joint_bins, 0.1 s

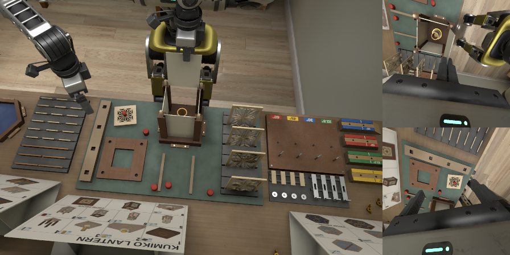R joints 114 59 -104 110 -76 93 110, 407 -263 1083, 0 0 -100, -87 -50 0, 110. L joints 142 22 -109 114 -44 77 -12, 302 40 1170, 0 0 -100, -100 0 0, 1. Torso joints 455. Base. Camera 822 78 1746, -45 -1 -89, -8 100 3

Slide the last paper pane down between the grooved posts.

128 128 128 128 128 128 128 255 127 128 128 129 127 127 129 0 128 128 128 128
